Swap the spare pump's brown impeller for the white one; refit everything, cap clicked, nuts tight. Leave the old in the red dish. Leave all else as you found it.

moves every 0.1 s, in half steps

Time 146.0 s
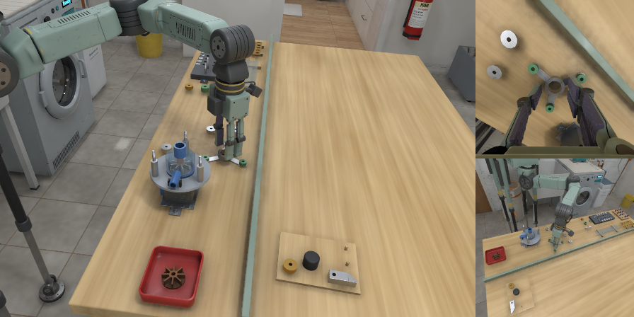C538 R501634436499600500558500419047e438580500

R500516500499498498460
R500506500500498500460
R500500500500500500461
hold
hold
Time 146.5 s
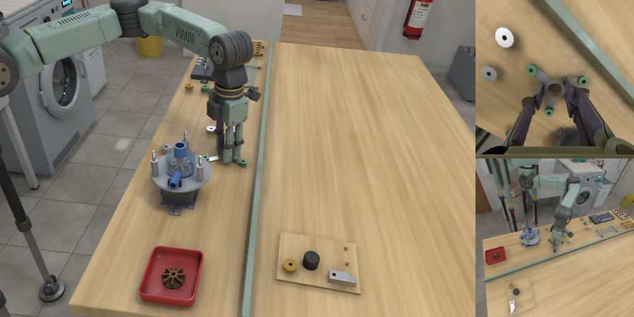C538 R501636436500600500559500419036e437581500

R500480500
R500458500
R497444499
R497440499e501478491
R499438496
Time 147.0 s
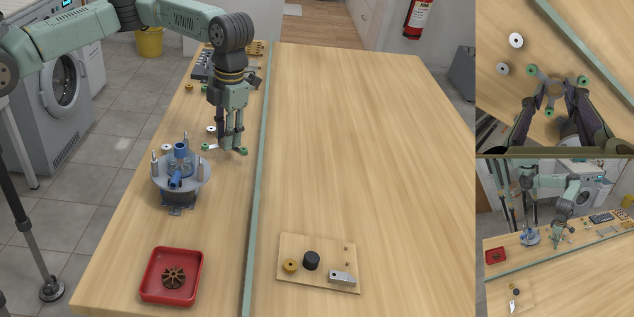C538 R501625436500600500559499419036e437576499

R499438496
R496438495
R496440493
R492440490
R491442486
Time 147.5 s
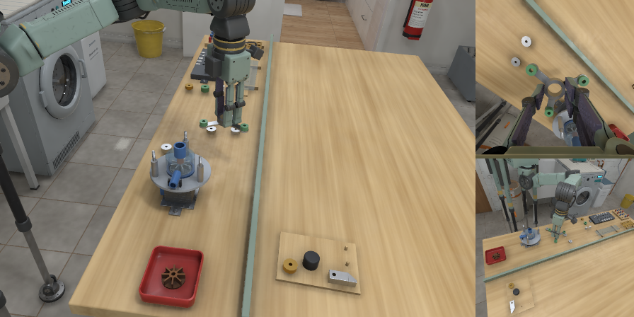C538 R499609434500600500559500419036e437568496

R487446481
R483452474
R476468464
R470484453
R467494450
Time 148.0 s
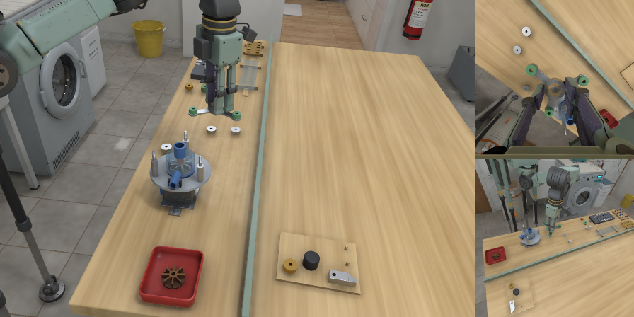C538 R494598425500600500559500419036e437562492

R467498450
R466500448
R466500448
R466498448
R467500452
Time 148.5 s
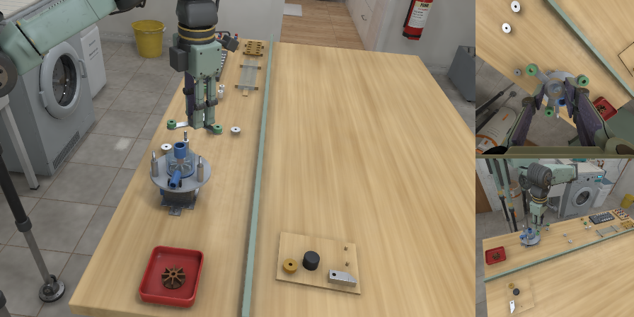C538 R485598411500600500559500419036e439559486

R467506450e513502477
R468514454
R479520469
R489524487
R496516495
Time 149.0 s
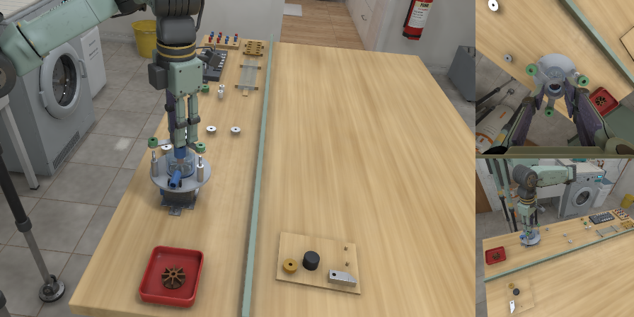C538 R478603402500600500559500419036e442560482

hold
hold
hold
R501500502
R503504501
R501508502
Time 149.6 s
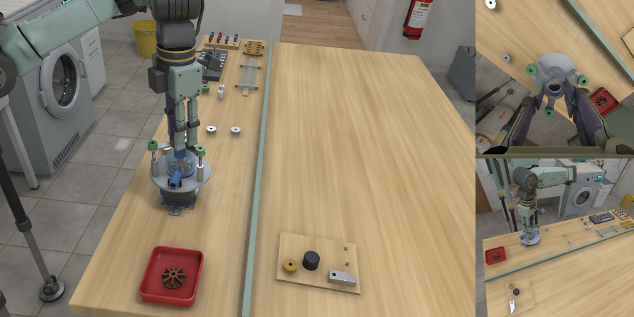C538 R478604402500600500559500419036e442560483

R500508500
R500506500
R500506500
R500508500
R500508500
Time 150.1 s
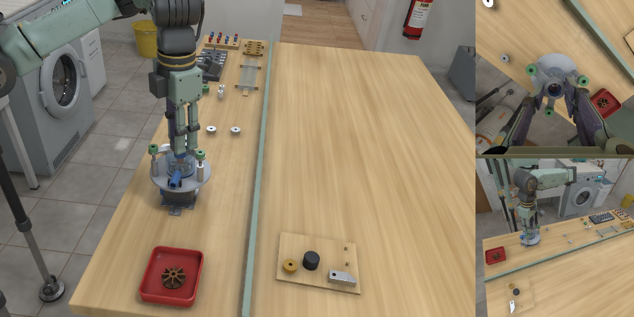C538 R478606402500600500559500419036e442561483

hold
hold
hold
R500502500
R500506500
R500510500
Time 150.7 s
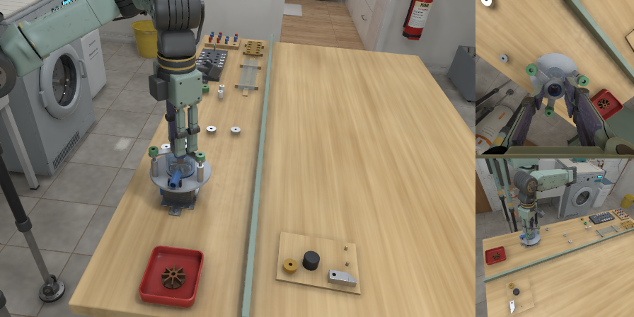C538 R478607402500600500559500419036e442562483

R500512500
R500512500
R500510500
R501506502
R501504502500500500510
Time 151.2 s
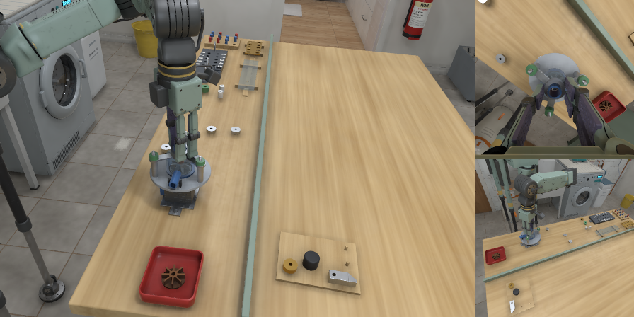C538 R478610402500600500559500419036e442563484

R500502500500500500509
hold
hold
hold
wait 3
R500472500
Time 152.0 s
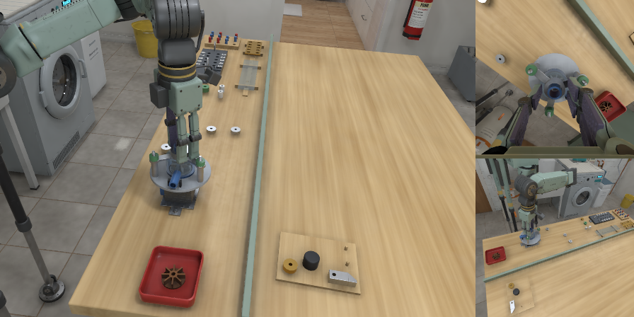C538 R478610402500600500559500419045e442563484

R497446505500496500492
R492434520500492500500
R485434543501488502500
R474460576500484500500
R466490602500480500500e444504586
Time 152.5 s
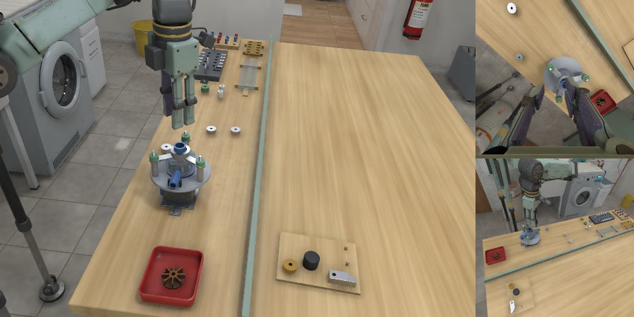C538 R475596411500600500566499425037e435556490

R462524609501480502500e438524594
R464552602501480502500e436534588
R469582586501480502500e443544577
R477598564501480502500e457546560
R486606540501482502500e473546540
